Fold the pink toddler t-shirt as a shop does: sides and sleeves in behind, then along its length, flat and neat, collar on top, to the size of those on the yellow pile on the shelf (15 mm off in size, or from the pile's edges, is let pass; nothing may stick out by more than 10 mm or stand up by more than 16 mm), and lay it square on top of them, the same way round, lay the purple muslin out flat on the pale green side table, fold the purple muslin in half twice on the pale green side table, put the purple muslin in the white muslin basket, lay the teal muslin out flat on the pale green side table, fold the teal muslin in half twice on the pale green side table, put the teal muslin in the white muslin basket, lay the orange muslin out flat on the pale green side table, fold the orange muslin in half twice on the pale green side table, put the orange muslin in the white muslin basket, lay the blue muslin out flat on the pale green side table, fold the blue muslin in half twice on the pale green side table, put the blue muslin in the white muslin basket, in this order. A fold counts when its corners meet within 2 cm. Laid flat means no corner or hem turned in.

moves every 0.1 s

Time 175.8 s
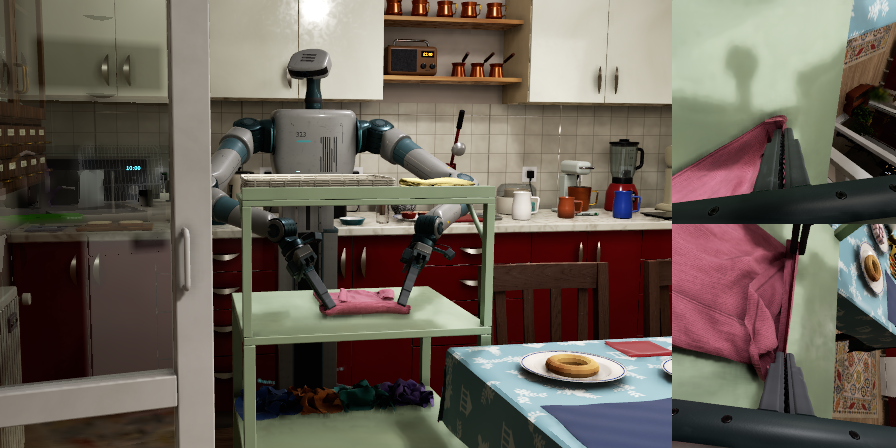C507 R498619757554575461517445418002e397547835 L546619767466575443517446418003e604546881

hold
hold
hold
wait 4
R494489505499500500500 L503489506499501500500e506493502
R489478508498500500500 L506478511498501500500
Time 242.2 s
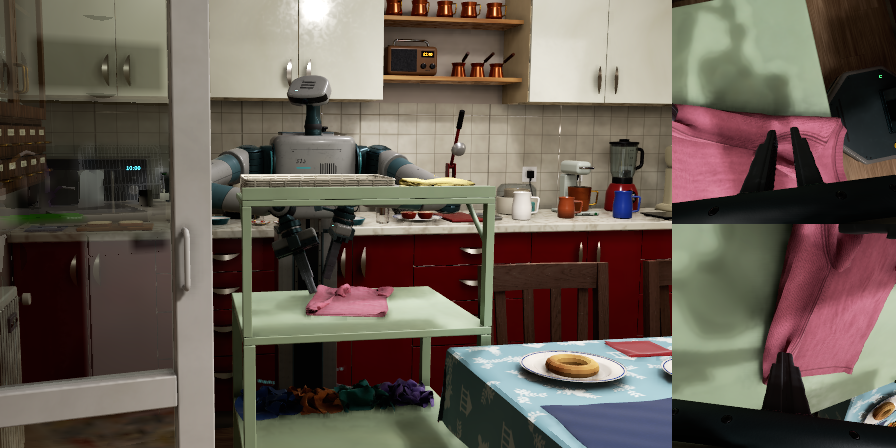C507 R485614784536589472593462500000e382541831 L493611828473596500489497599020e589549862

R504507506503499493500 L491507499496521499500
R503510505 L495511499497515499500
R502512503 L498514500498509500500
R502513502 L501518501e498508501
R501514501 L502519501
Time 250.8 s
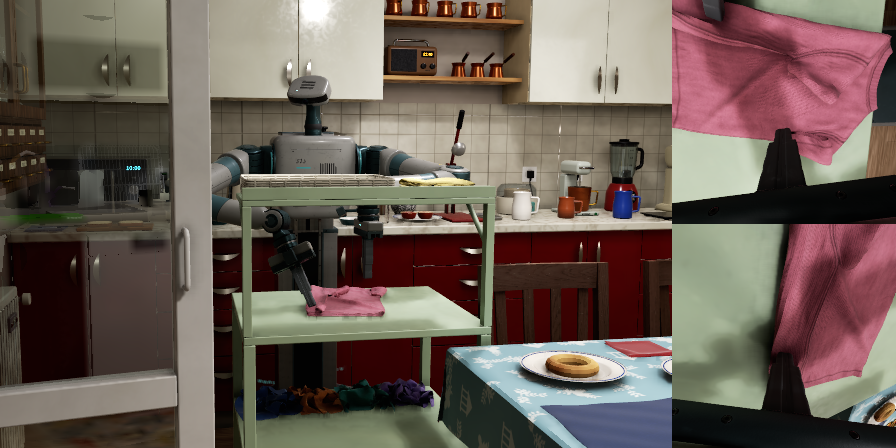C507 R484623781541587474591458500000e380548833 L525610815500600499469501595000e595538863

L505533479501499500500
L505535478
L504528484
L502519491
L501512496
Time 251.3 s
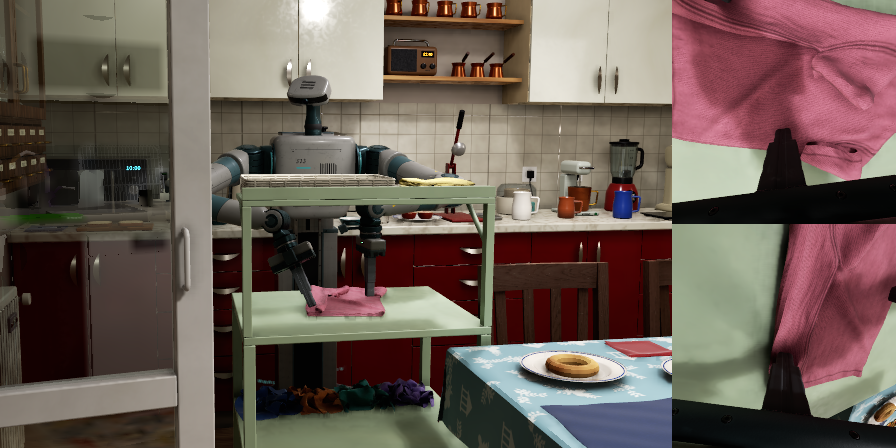C507 R484623781541587474591458500000e380548833 L526621808500600501468499595000e591545862

L501510499
L501509499
L501508500
L502505501
L503502503
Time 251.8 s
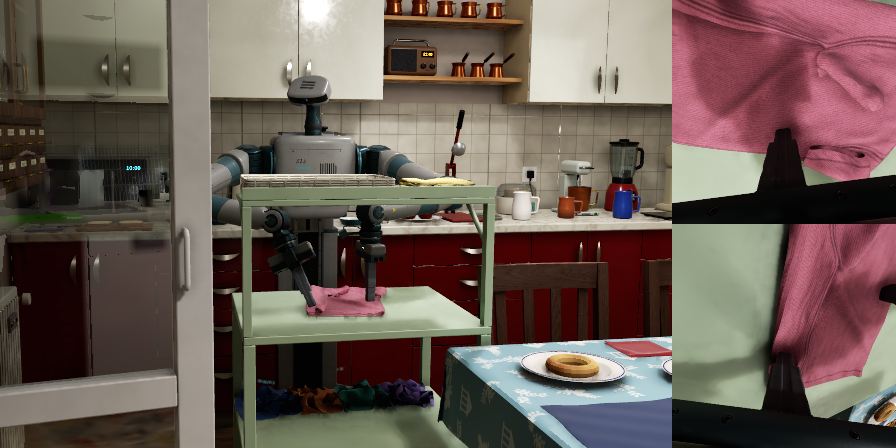C507 R484623781541587474591457500000e380548833 L527625807500600500468500595000e591547862

L505501505
L506501506
L507501506
L506499505
L504493505e504494501
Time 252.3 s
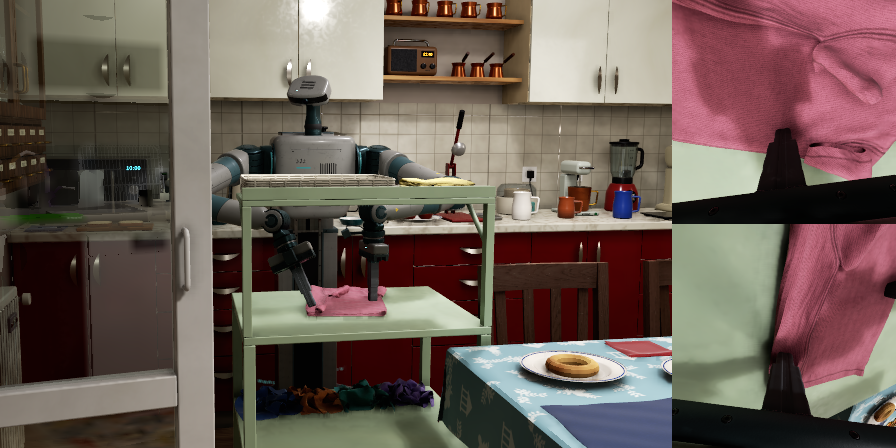C507 R484623781541587474590457500000e380548833 L529624809500600500468500595000e593547863

L502485505
L500478504
L499476503
L499482502
L500490502
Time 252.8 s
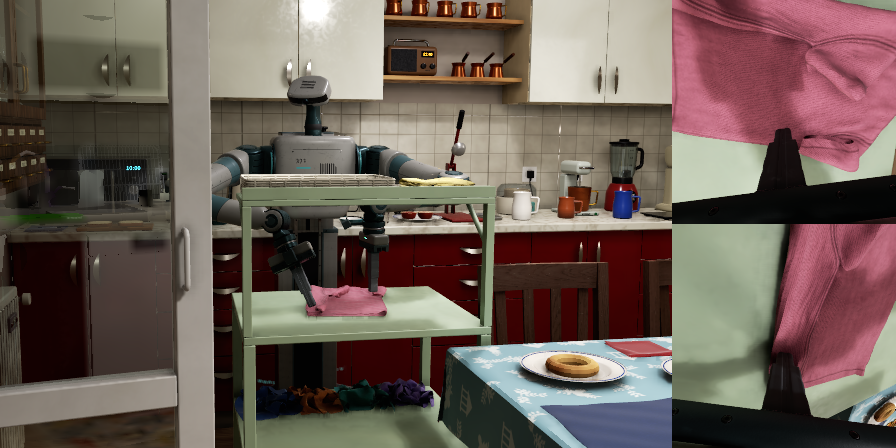C507 R484623781541587474591457500000e380548833 L529617810500600500468500595000e595543863

hold
hold
hold
L492496506500507500528
L483494512500514501500
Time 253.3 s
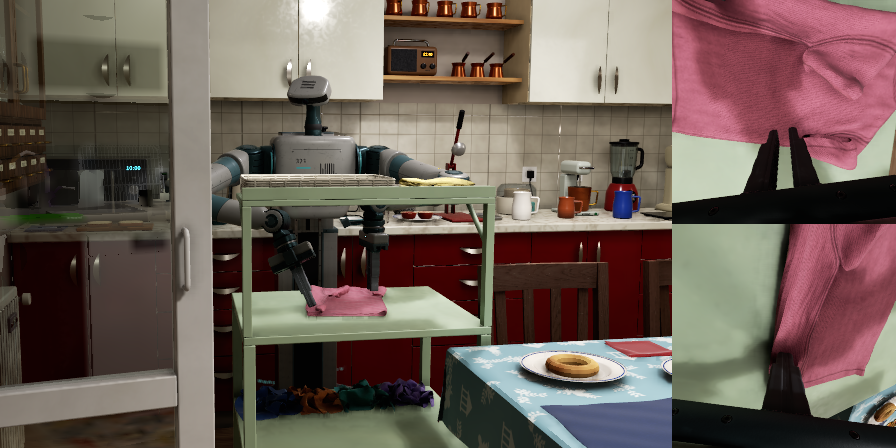C507 R484623781541587474591458500000e380548833 L528617811500600500471500596027e595542863

L476491517500520501500
L473491519500522500500
L473490519500523500500
L473492519500523500500
L476495517500521500500
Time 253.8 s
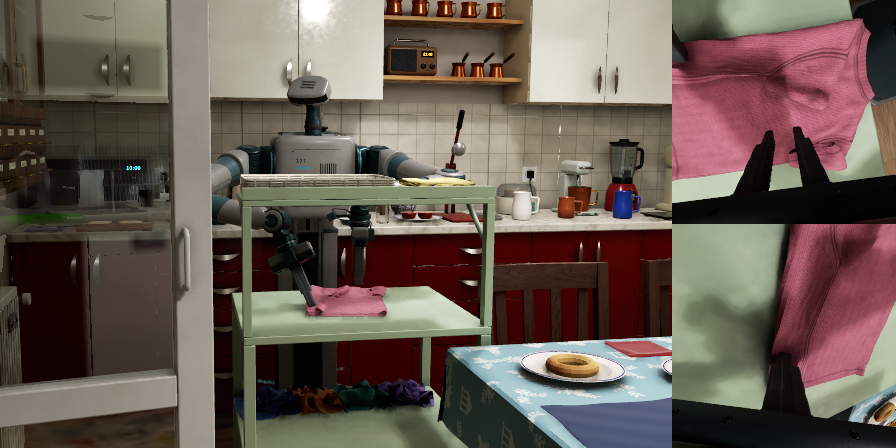C507 R484623781541587474591457500000e380548833 L517613818500600500501500600028e591541861

L477500516500520500500
L478503514500518500500e487500493
L479505513500518501500
L480505513500517501500
L481505513500517501500
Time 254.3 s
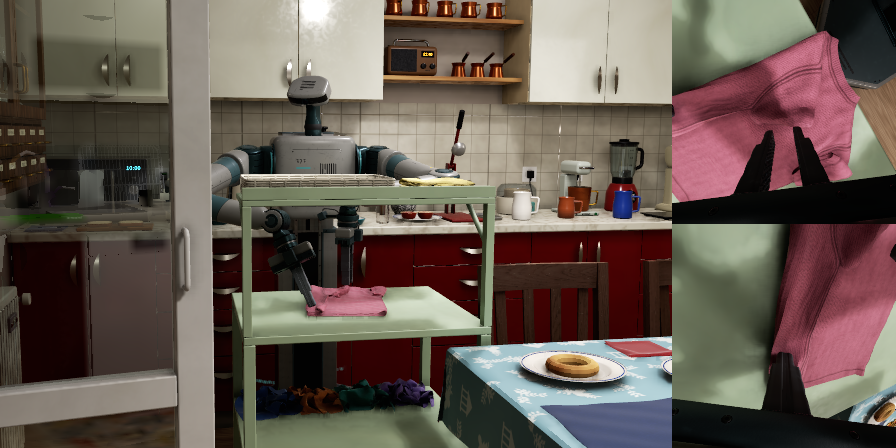C507 R484623781541587474591457500000e380548833 L509615823500600500527500596028e587541859

L486504509500512500500
L492502505
hold
hold
hold
L501503501
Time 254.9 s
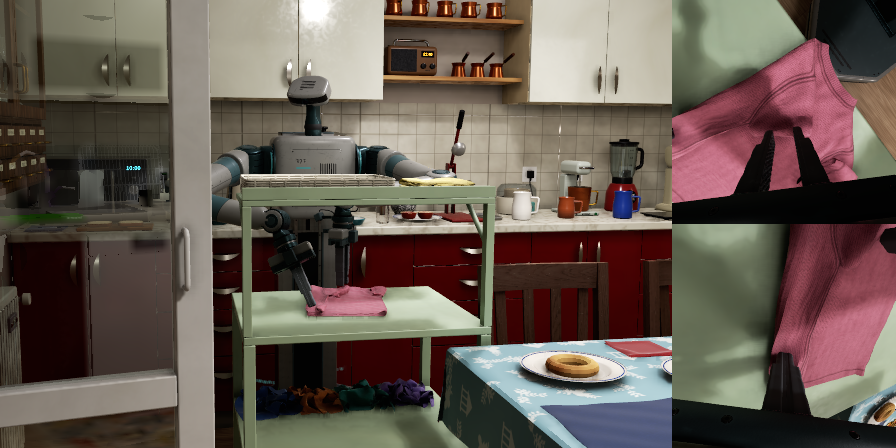C507 R484623781541587474590457500000e380548833 L506616825500600500535500594028e584541857

L501506501
L501510501
L501510501
L499509501
L497507502
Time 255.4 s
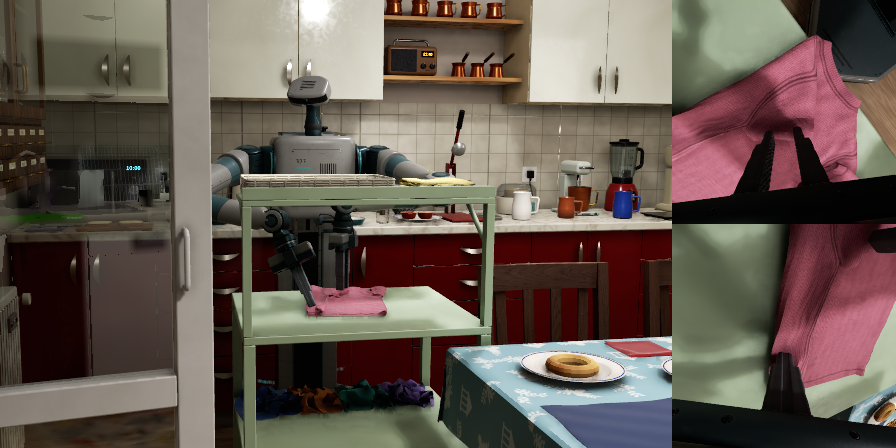C507 R484623781541587474591457500000e380548833 L506619825500600500534500594028e584544858

L495506502
L495505503
L495505503
L495505503
L495506503
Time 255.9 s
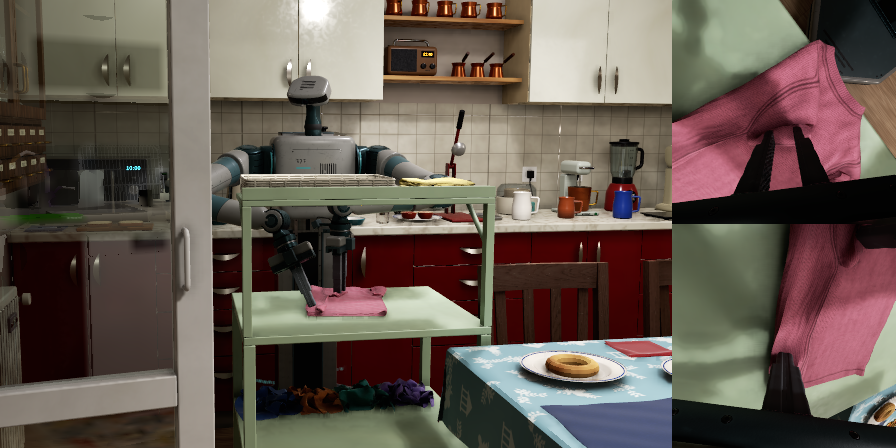C507 R484623781541587474590457500000e380548833 L504622826500600500534500594028e582545857

L495506503
L496505503
L497504502
L499504501
L499504501
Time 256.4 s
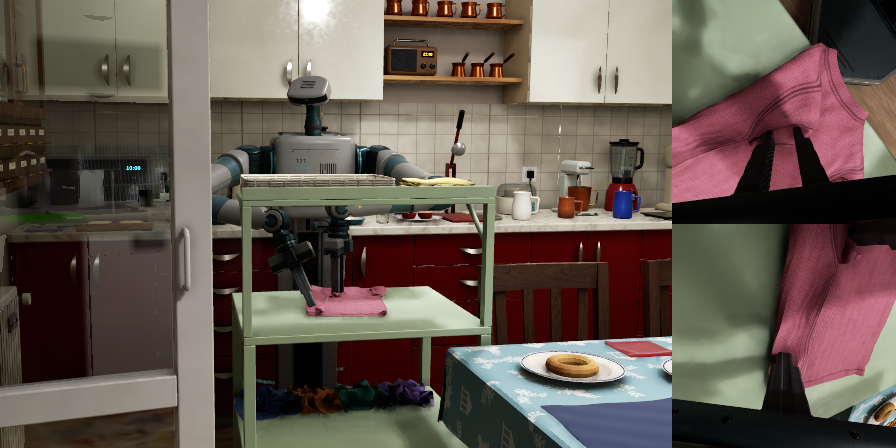C507 R484623781541587474590457500000e380548833 L502623826500600500534500594028e581547857

hold
hold
R501487497
R503476491500500501500
R507475478497500505500
R511484467494501510500
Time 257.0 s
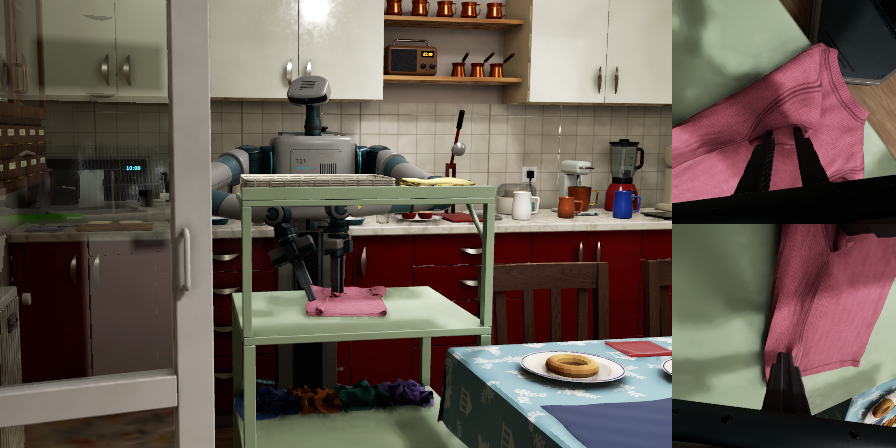C507 R485617777539588473592460500000e382545832 L502624826500600500534500594028e581547857

R515494459491501513500
R515499457490501514500
R511504468492500511500
R506507482
R501510494
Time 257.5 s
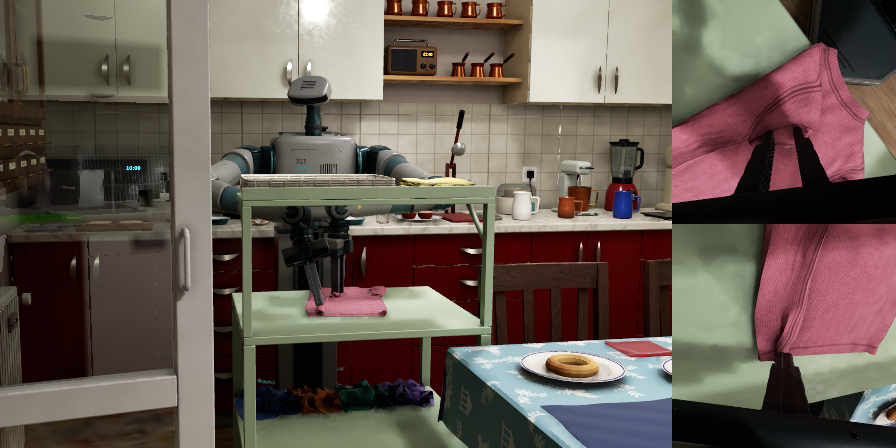C507 R490618764525590464596474503000e397542826 L502624826500600500534500594028e581547857

R500512499
R500512500
R500511501
R500500502
R500488503
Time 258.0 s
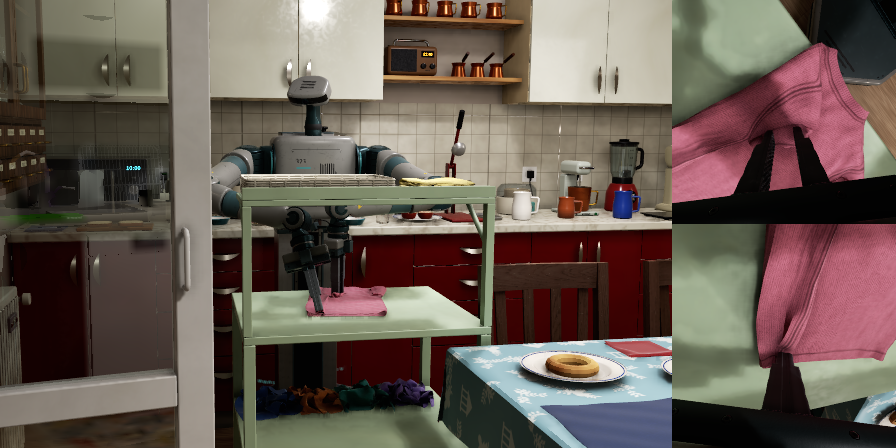C507 R490622764525590463597474503000e398545827 L502624826500600500534500594028e581547857

R500478504
R500475504
R500480503
hold
hold
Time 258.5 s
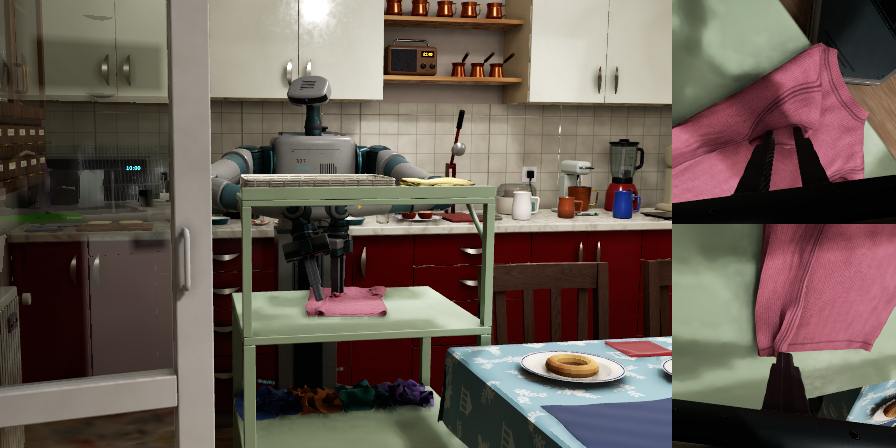C507 R490615765525590463597474503000e397541826 L502624826500600500534500594028e581547857

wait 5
R501499501
hold
hold
hold
R493494505500501500524 L500492502500501501503
R487488509 L500481502500501501503
R481483513 L500471501
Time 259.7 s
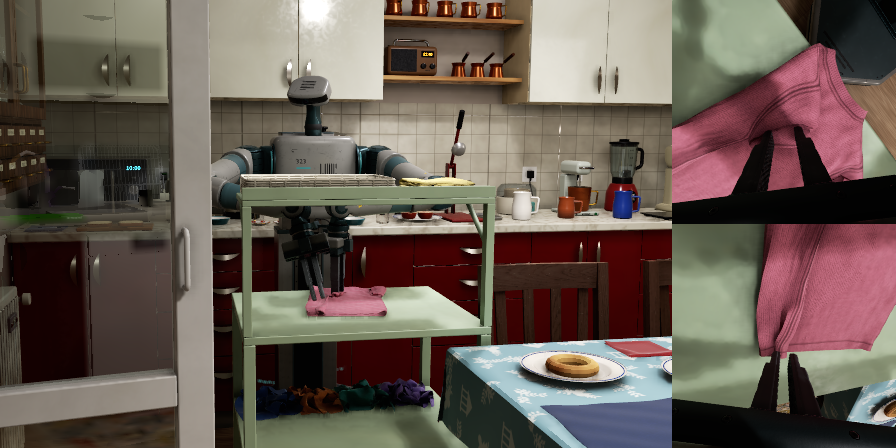C507 R488614765525590463597474502024e395540827 L502622826500600500535500594031e581546857

R480482515 L501466500500499500497
R484486516503503498500 L506473497499493502500
R490491517506506497500 L513482492499486504500
R495494518509508495500e492497502 L519491488498480505500e521497510
R497495519510509495500 L521494486498477506500
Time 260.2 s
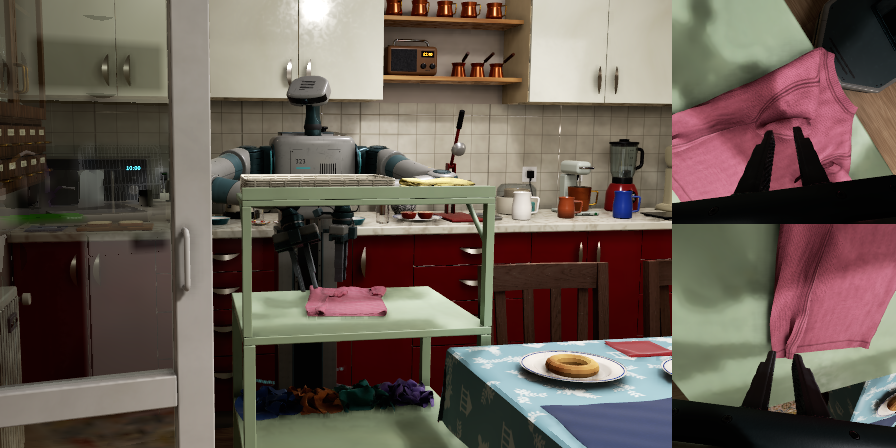C507 R482609772526590466596471496024e388537828 L505612824496600499524502597028e586541858

R497495519510509494500 L521494486497476506500
R496496519510509494500 L520494487497476506503
R496496519510509494500 L520495486497477506500
R496496519510509494500 L520495486497477506500
R497496519510509494500 L521495486497477506500
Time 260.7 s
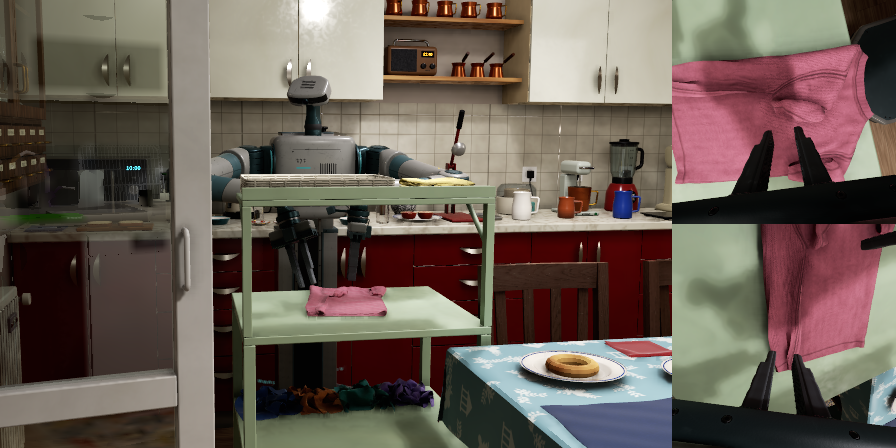C507 R481607779530592475591465480024e383537830 L513611818490599492491507599031e595542864

R497496519511509494500 L521495486497477506500
R497496519511509495500 L521494486497477506500
R497495518510509494500 L521494486498477506500
R497495519510509494500 L520495486498476506500
R496496519510509494500 L520495486497476506500
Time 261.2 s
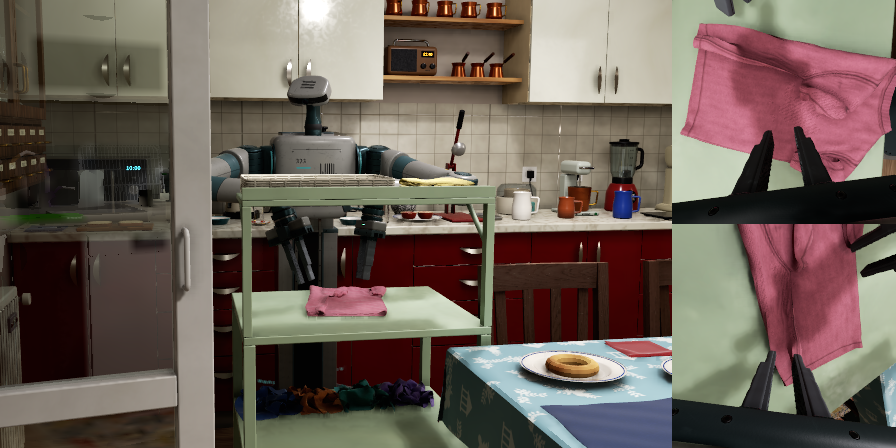C507 R480606786535592484585462463024e379538832 L522609812485598485459507591031e603544869

R496496519510509494500 L520495486497476506500
R497496519510509494500 L521494486497477506500
R497496519510510494500 L520494486497477506500e512500510
R499496519511510495500 L520495485497477505500e510501509
R512498524512512494500 L514498481496478505500e504502504
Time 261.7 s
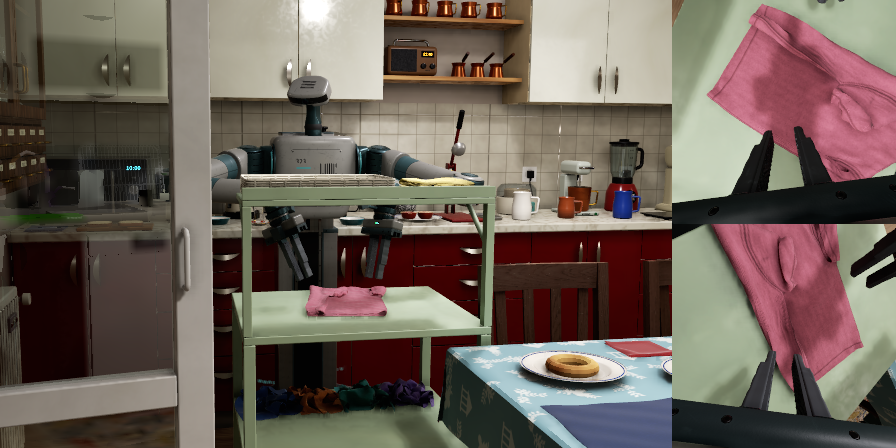C507 R478605793541591492575462447024e374540835 L530607806483596476431506572031e608545874

R527501527513515494500 L509501476495479504500e498508500
R539505532514518494500 L504504472494480504500e493509496
R545506533514519495500 L502505470494481504500e490511494
R547505534514519495500 L501505469494481504500
R546505534514519494500 L501505470494481504500
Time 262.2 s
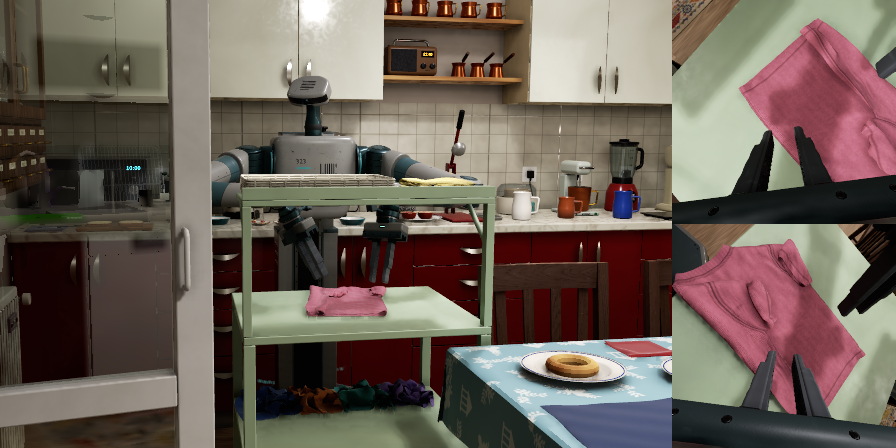C507 R492606805547588499557469424024e380544832 L532608795486593465413505549031e607548873

R546505535514519494500 L500505470493481504500
R546506534514519494500e527516494 L501505470493481503500
R547505534514519494500 L501505470493481503500
R546506534514519494500 L501505470493480503500
R546505534514519494500 L501506470493480504500
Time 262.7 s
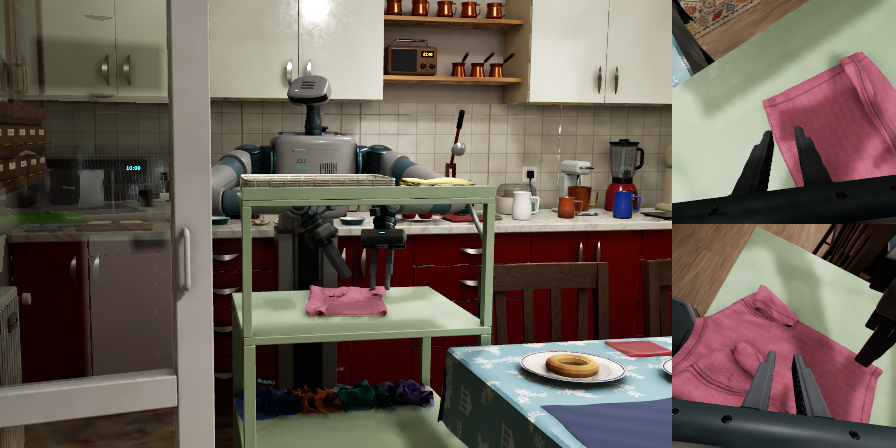C507 R511609818554584502532482407024e391551830 L533611782492589454403504524031e601552870

R546505534514519494500 L500505470493480504500
R546505534514519494500 L501505469494481504500
R544505532513519494500 L500504471494482503500
R532503524509514495500 L501503480495487502500
R518501514505508497500 L500501490
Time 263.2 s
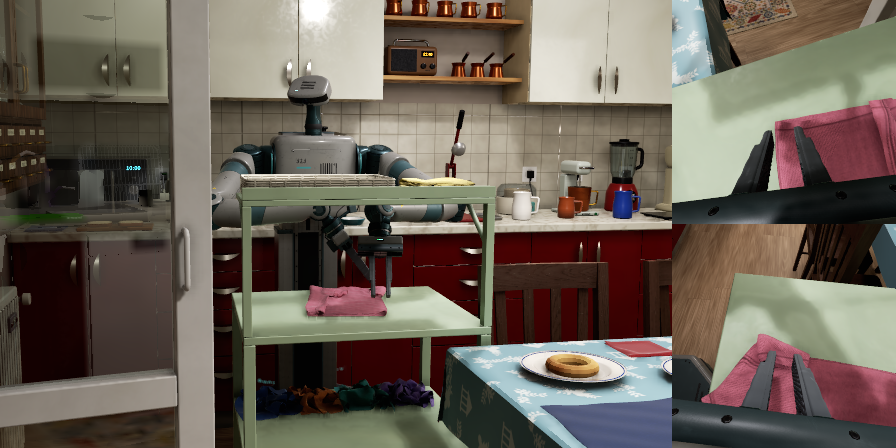C507 R529611830561580503507498400024e403561830 L533613770501585447400500498031e593557866

L500499497
hold
hold
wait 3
R499500501
hold
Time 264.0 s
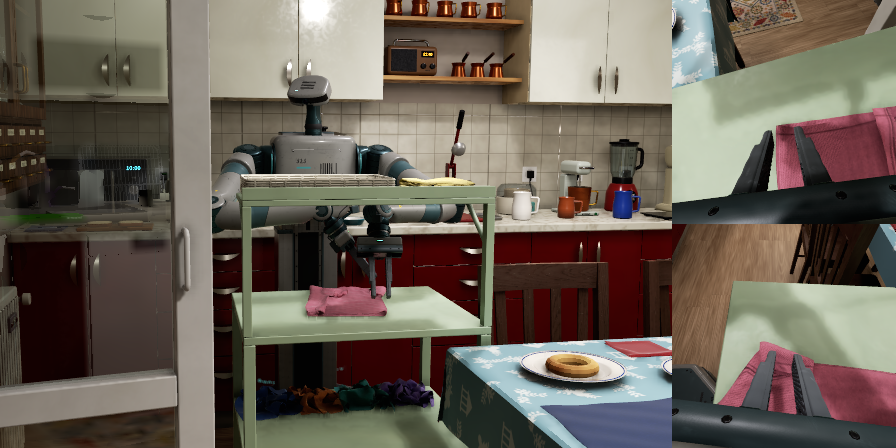C507 R530611831562579502504500400024e404562830 L533613769502584445400500496031e592557866

hold
R503505500 L499505499
R508511500500499500500 L498511496500499500500
R512516500 L497516494
R512517501 L497517494e489506495
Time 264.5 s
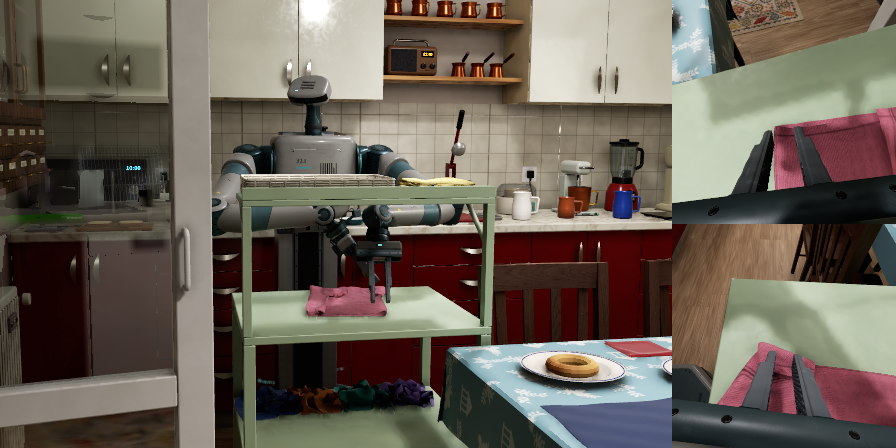C507 R533615831562579503505500400024e406564831 L532617768502584446400499495031e591559866

R509514501e510507501 L498514496
R504511501e506505501 L499509498
R501508501e503501500 L499506500500500500500
R500508501e502503501 L499505501
R500508501e501505502 L499505501
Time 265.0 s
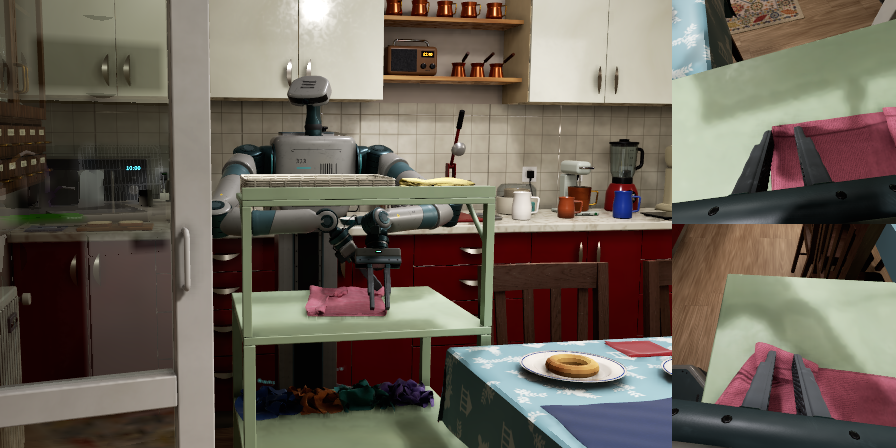C507 R535620831562579503505500400024e408566831 L532621767502584446400500495031e589560865

R500508501 L500505501
R500508501 L500505501
R499507501 L500505501
hold
R499502501 L500502501500500500497
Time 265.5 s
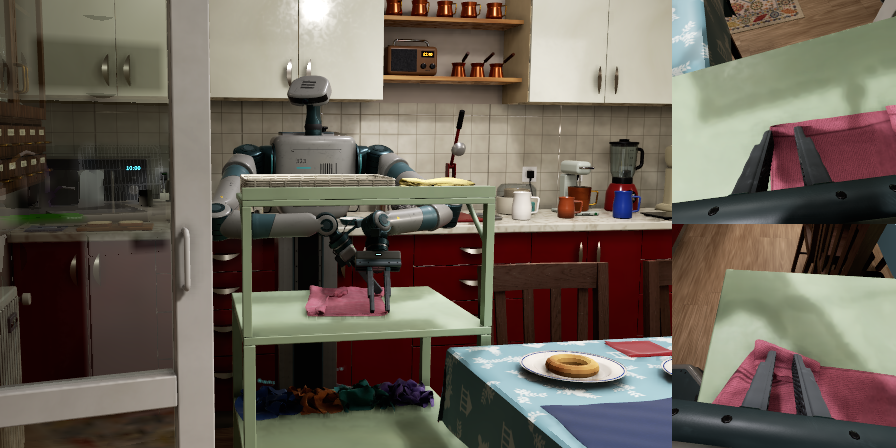C507 R535622831562579503505500400024e408568832 L532623767502584446400500495031e588561865

L500501501500500500509
hold
hold
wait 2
R499502501500500501492 L500501501500500499492
hold
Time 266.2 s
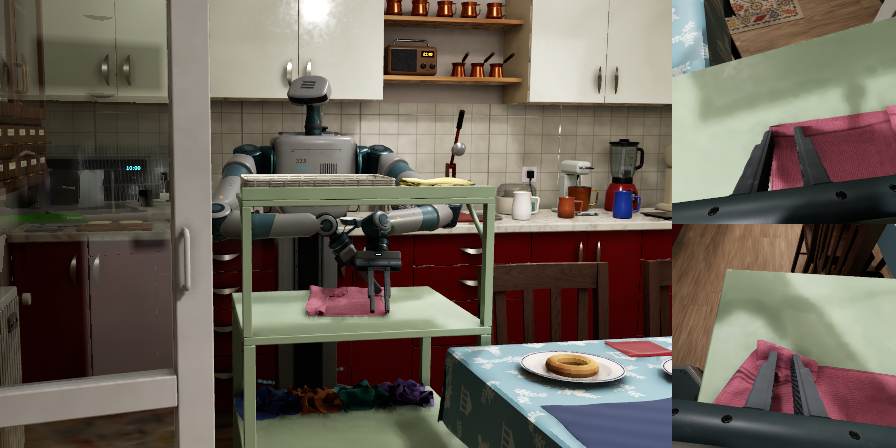C507 R535623831562579503505500400017e408568832 L532623766502584445400500495025e589561865

R500501501500500501493 L500502501500500500492
L500502501501500500492
R500501501500500500496 L501502501501500500492
L501502501501500500494
R499502500500500500497 L501502501500500500496
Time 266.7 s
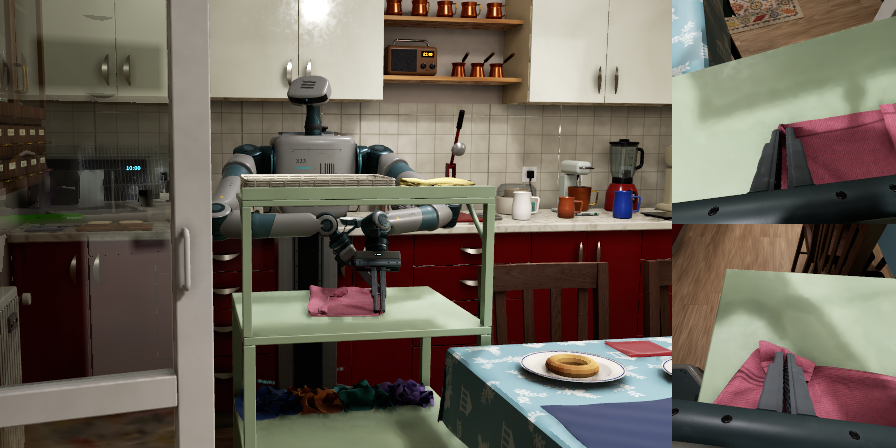C507 R535622831562579503505500400004e408568832 L532623766502584446400500495007e588561865

hold
L501502502500500500497
hold
hold
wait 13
R500494500500500499500 L500500501
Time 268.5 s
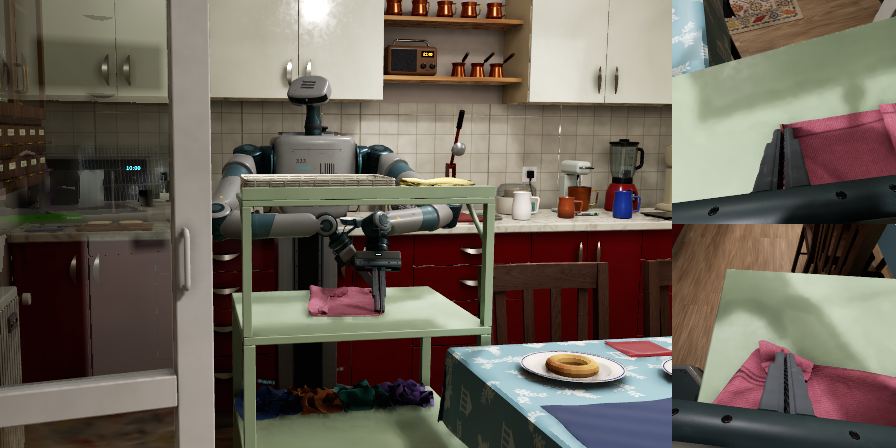C507 R534623831562578503505500400002e408568832 L532623767502584445400499495003e589562865

R501486499500500497500 L500497501501499499500
R501479498500500496500 L500495501
R500475498501501495500 L500493501
R496473498501501494500 L499491501
R493472498501500493500 L497490501
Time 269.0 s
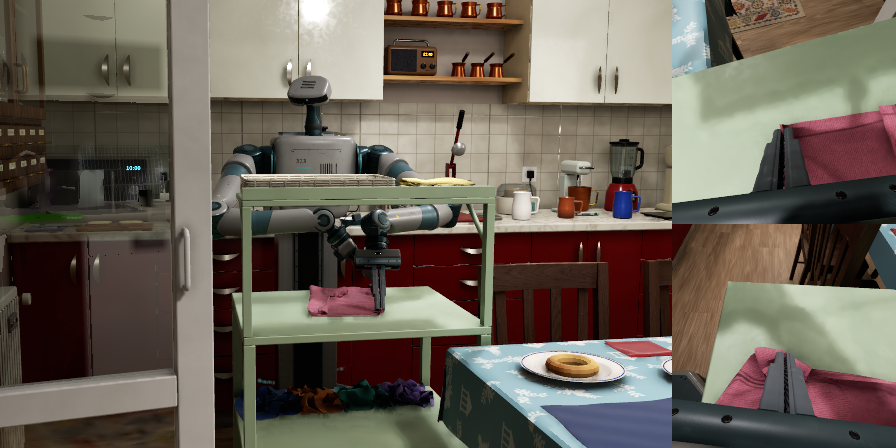C507 R535616830566575503504500400002e405566832 L532622767503584446400500495003e588561865

R490472497500500493500 L497489500
R487472497500500494500 L496490500
R484476496500500495500 L495490500500500498500
R479480496500500496500 L494491501500500497500
R476484496500500496500e472491504 L493491501500500496500
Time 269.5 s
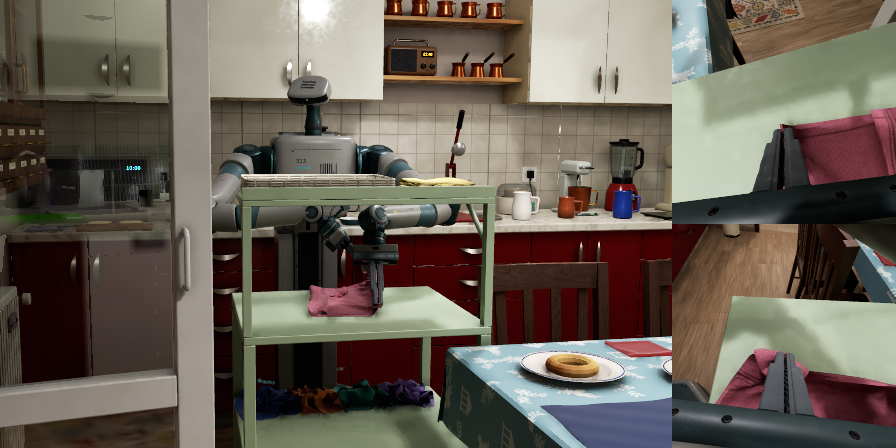C507 R529606828572570503504500400002e396564832 L530618766504584446400502495003e587559864

R474487496 L492492501500500495500
R474495497 L491494501500500493500
R474504498500499500500 L490496500501500492500
R473510498500499502500 L490498500501500491500
R473514498500500503500 L489499500501500491500
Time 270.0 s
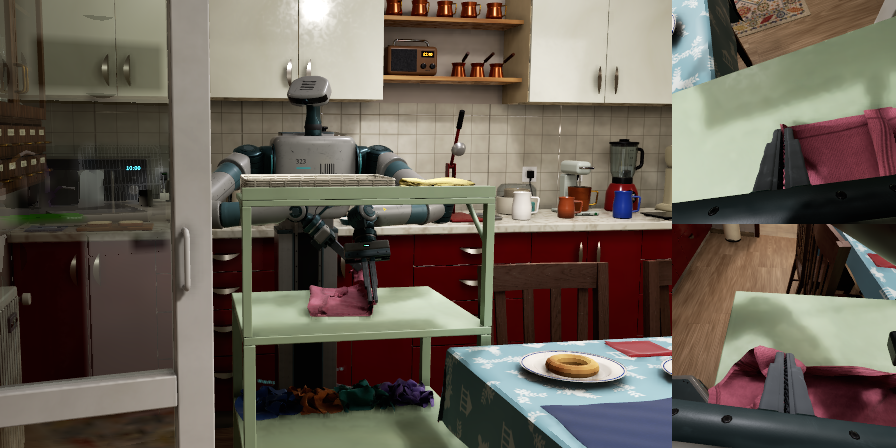C507 R519604827573568503505500400002e385561835 L527616766512584447401510495003e581557860

R475516499500500503500 L490501501500500490500
R478519500500500504500 L490504501500500489500
R480521500 L490506501500500489500
R481522500500500504500 L490506500500500489500
R484521501 L491506500500500490500
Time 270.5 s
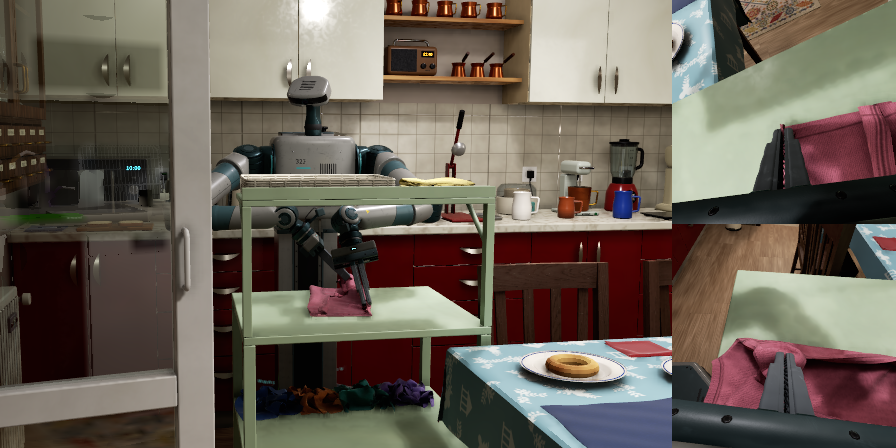C507 R509612826570571503505500400002e379563838 L522618766523582447403525495003e572556856

R487519501500500504500 L493505501500500490500e476497492
R489517501 L494505501501500490500
R491515500499500504500 L495504501501500491500
R494511501 L497503501
L498501501500500497500
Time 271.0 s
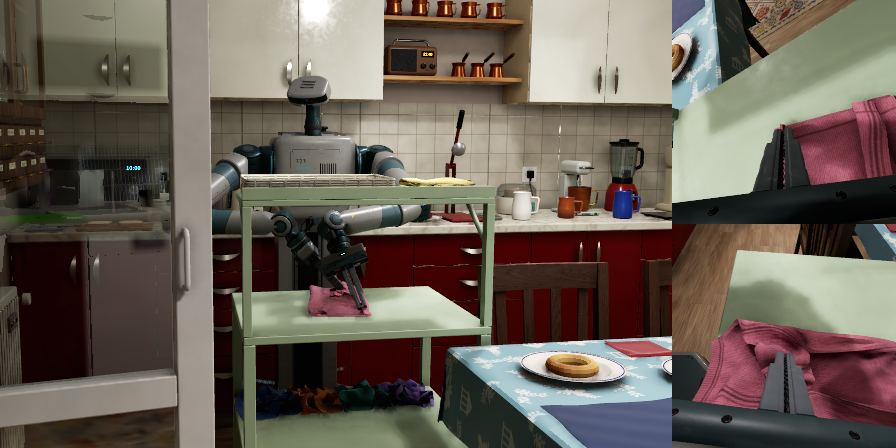C507 R504619826567575503505500400002e376564840 L520620766534578448407537495003e563555853

hold
hold
hold
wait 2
R502499501
hold
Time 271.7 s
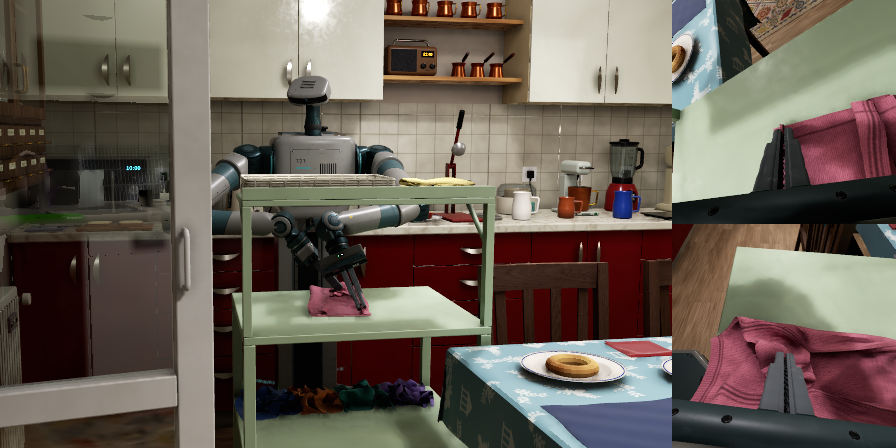C507 R504620826566575503505500400002e377564840 L520620766535578448408538495003e563555853

hold
hold
hold
R497499501 L499499502
R493499501500500499500
R489499500 L498499502499501500500
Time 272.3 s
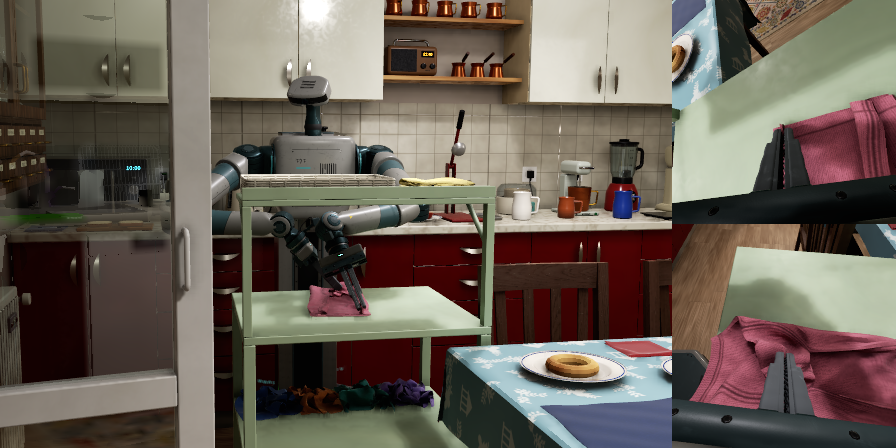C507 R503620826566575503505500400002e376564840 L519620766535578448408538495003e562556853

R488499500 L497499501
R487499499 L497499501
R489499499 L498499501
R492499500
hold
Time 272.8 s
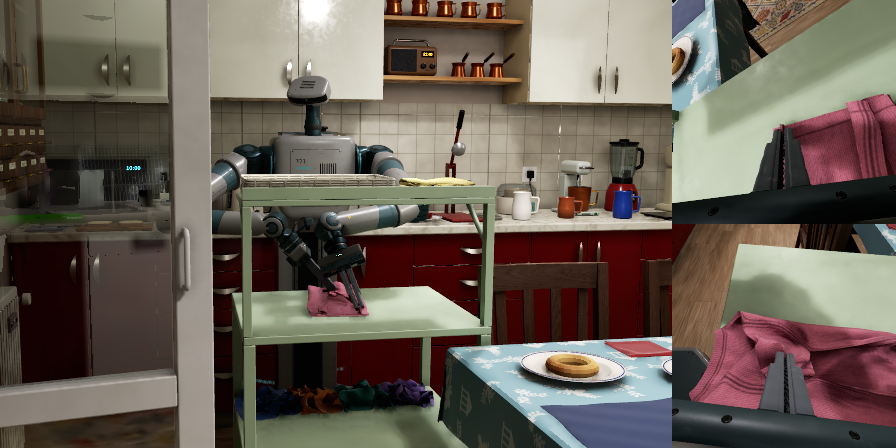C507 R499620825567574503505500400002e371564843 L518620766534578447408538496003e562556853

hold
R500499501500500500500 L500498501
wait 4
L501499502
hold
hold
hold
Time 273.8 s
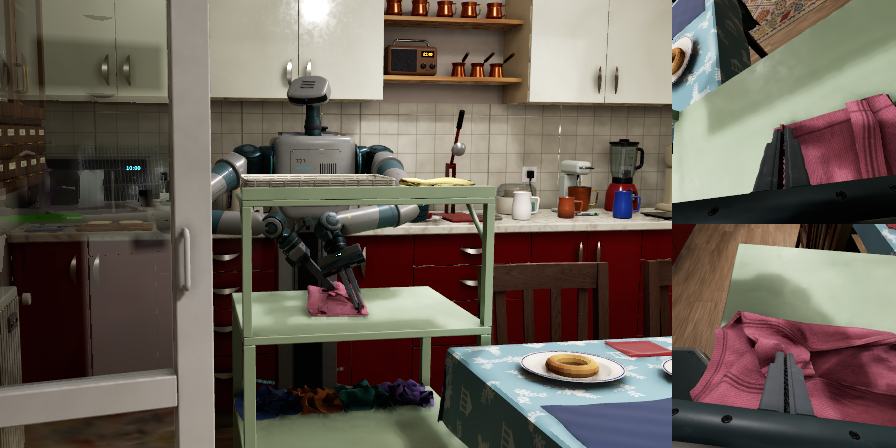C507 R498620825567574503505500400002e371564843 L518620766534578447407538496003e562556853

R501500501500495499500 L501499501500500503500
R502501500500490498500e505497496 L501500501500500505500
R502501499500485497500 L501500500499500507500
R502501499500484497500 L501501500499500508500
R502501499501483497500 L501501500499500509500
